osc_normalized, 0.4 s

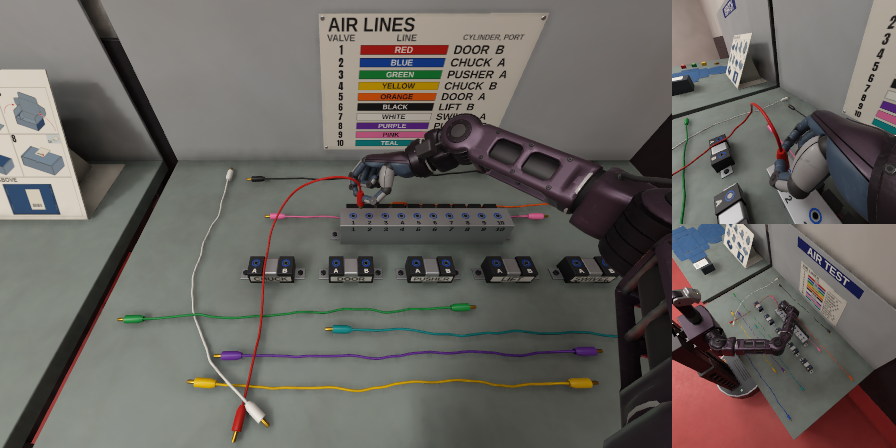R 536 -41 121, -44 53 -73, 78 63 -2, 5, tips 14 25 91, 15 47 93, 5 38 53, -9 36 46, -19 35 42. Base. Head 0 50. Camera 128 -3 533, 64 0 -77, 0 -100 0

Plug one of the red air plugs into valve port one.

[0.047, 0.051, -0.079, 0.045, 0.009, 0.017, 1.00, 0.003, 0.038, -0.019, 0.006, -0.032, -0.031, 0.000, 0.000, 0.000, 0.000, 0.000, 0.000, 0.000, 0.000, 0.000, 0.000, 0.000, 0.000, 0.000, 0.000]
